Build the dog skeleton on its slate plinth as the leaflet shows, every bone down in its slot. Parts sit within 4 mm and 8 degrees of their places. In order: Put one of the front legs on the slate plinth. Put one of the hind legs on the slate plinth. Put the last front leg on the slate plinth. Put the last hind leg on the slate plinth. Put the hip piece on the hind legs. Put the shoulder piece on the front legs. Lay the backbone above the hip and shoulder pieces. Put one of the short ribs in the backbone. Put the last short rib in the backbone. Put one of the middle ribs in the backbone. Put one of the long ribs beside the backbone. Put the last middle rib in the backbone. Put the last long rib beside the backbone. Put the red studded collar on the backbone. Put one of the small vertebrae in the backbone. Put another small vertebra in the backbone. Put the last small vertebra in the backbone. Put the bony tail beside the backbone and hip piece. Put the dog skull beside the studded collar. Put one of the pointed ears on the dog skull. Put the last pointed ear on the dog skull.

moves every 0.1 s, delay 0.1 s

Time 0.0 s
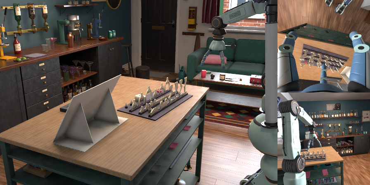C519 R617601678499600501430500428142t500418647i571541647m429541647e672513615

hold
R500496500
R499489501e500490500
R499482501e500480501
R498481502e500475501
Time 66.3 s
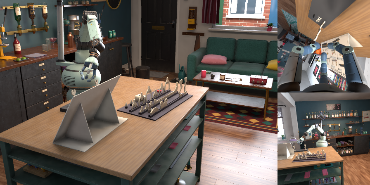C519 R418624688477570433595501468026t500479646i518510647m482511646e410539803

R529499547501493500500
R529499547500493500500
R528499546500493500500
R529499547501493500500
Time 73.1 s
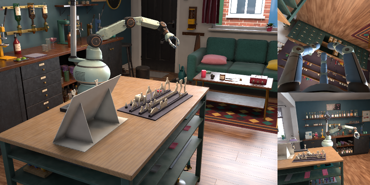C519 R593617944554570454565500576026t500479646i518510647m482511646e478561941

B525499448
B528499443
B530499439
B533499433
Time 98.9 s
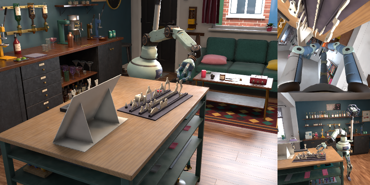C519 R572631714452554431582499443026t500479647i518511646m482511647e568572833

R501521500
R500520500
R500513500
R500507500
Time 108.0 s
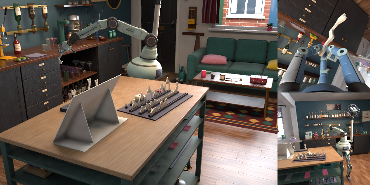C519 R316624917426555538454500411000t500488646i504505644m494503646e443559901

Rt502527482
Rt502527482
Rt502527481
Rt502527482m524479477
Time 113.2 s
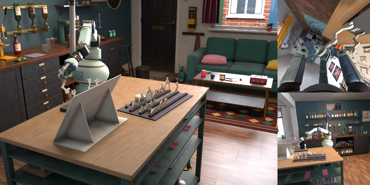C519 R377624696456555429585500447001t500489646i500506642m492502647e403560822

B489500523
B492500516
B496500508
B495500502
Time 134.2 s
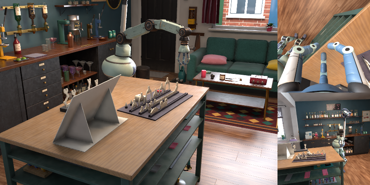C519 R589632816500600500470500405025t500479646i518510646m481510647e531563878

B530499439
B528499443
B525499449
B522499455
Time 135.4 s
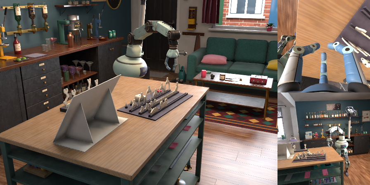C519 R564632779500600500441500419025t500479646i518510646m481510647e530563858

B512501500
B518501500
B524501500
B530502500
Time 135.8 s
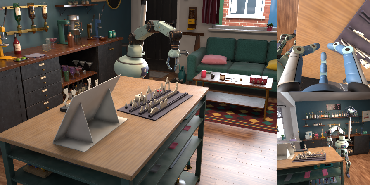C519 R569632776500600500441500419025t500479646i518510646m481510647e536563855

B536503500
B541503500
B545503500
B549503500
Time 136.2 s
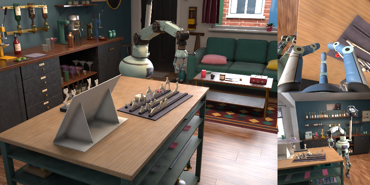C519 R581632771500600500441500419025t500479646i518510646m481510647e547563850

B554503500
B557504501
B561504501
B564504500
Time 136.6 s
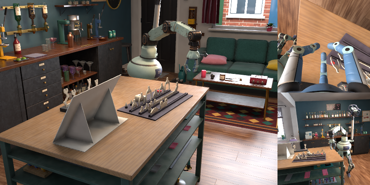C519 R605632760500600500441500419025t500479646i518510646m481510647e574563838

B567504500
B570505500
B571505500
B572505500
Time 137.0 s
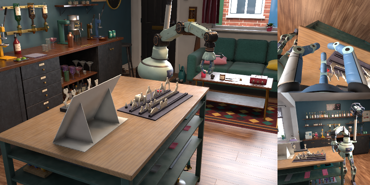C519 R629632749500600500441500419025t500479646i518510646m481510647e594563828

B573505501
B575505501
B574505500
B575505500
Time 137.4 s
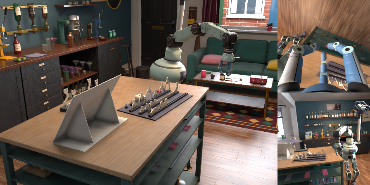C519 R662632735500600500441500419025t500479646i518510646m481510647e631563812

B574505500
B571504500
B568504500
B566504501
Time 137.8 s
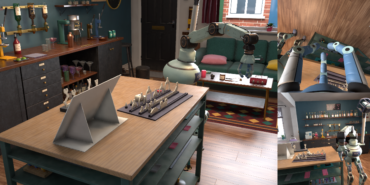C519 R691632721500600500441500419025t500479646i518510646m481510647e659563799

B564505501
B561504500
B559504500
B554503500
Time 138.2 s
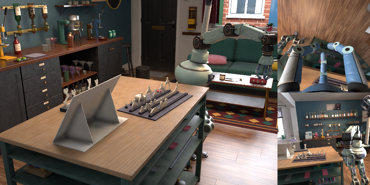C519 R716632710500600500441500419025t500479646i518510646m481510647e684563788

B550503500
B545503500
B541503500
B535503500
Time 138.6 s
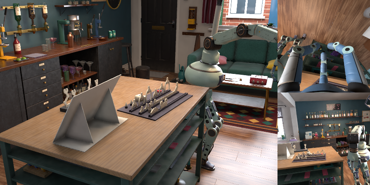C519 R735632701500600500441500419025t500479646i518510646m481510647e702563779

B530502500
B525501500
B520501500
B513501500
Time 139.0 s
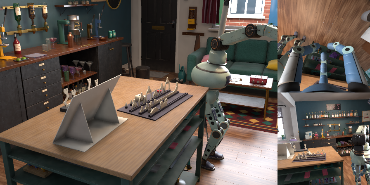C519 R746632696500600500441500419025t500479646i518510646m481510647e711563775

B507501500
B503500499
B503499495
B507499489
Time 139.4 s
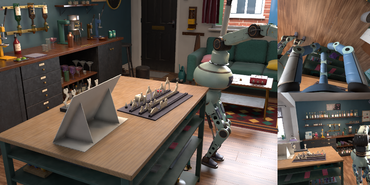C519 R749632695500600500441500419025t500479646i518510646m481510647e714563773

B511498481
B516497474
B520496468
B523495461
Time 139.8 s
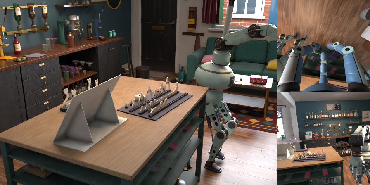C519 R743632687500600500436500423025t500479646i518510646m481510647e713563767

B526494454
B529493449
B533493444
B536492438
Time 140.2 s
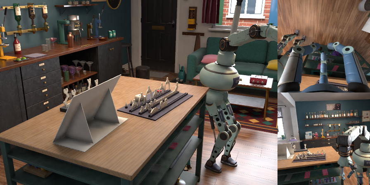C519 R731632674500600500428500431025t500479646i518510646m481510647e711563758

B538491434
B541490429
B543489426
B545488423
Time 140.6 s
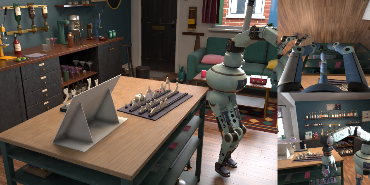C519 R707632656500600500415500447025t500479646i518510646m481510647e704563742

B546488421
B547488418
B547488417
B548487416
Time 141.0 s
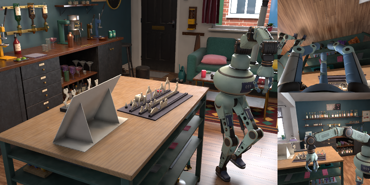C519 R674632640500600500405500469025t500479646i518510646m481510647e692563724

B549487415
B549487414
B548488417
B547488418
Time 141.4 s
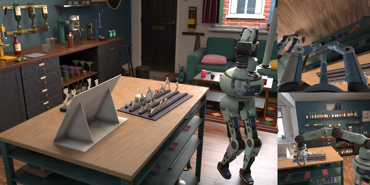C519 R631632632500600500400500497025t500479646i518510646m481510647e670563707

B546488420
B545489422
B543489425
B541490429
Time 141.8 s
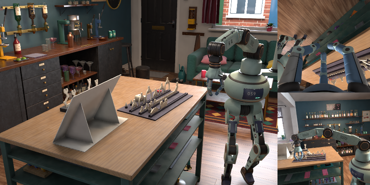C519 R595632636500600500402500521025t500479646i518510646m481510647e651563699

B539490433
B536491438
B533492443
B530494448
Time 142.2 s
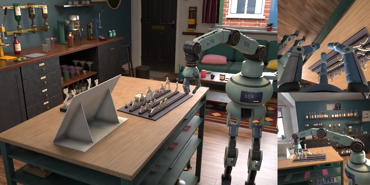C519 R567632645500600500408500540025t500479646i518510646m481510647e634563696

B526495454
B523495460
B519496467
B515497474
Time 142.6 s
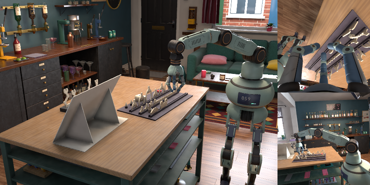C519 R549632654500600500414500551025t500479646i518510646m481510647e624563696

B511498481
B508498487
hold
hold
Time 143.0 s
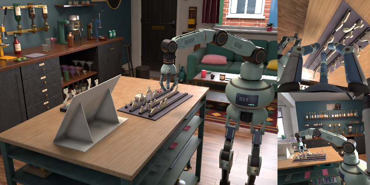C519 R542632658500600500417500556025t500479646i518510646m481510647e620563696

hold
hold
hold
hold
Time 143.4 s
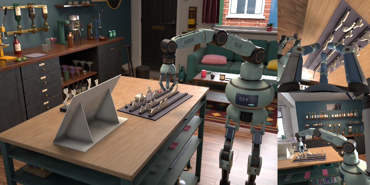C519 R542632659500600500417500556025t500479646i518510646m481510647e620563696

hold
hold
R498504504
R496509508
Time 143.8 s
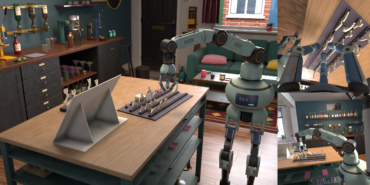C519 R542632659500600500417500556025t500479646i518510646m481510647e620563696

R493517513499501500500
R491523517
R490526518499501500500
R492526514
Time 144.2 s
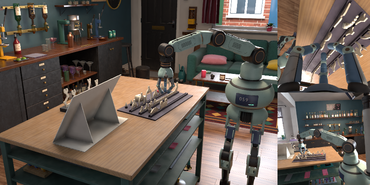C519 R538642666500600499418501557025t500479646i518510646m481510647e617565699

R495521508
R498513504
R500506502
hold
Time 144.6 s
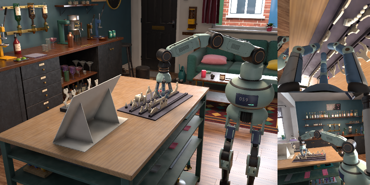C519 R537648668500600499418501557025t500479646i518510646m481510647e616568700

R500500500
hold
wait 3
R500503500
R500508500
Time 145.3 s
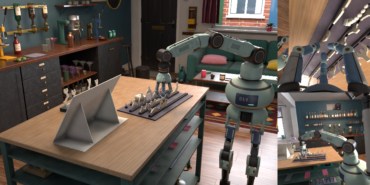C519 R537648668500600499418501557025t500479646i518510646m481510647e616568700

R500514500500500501500
R500518500
R500520500
R500520500
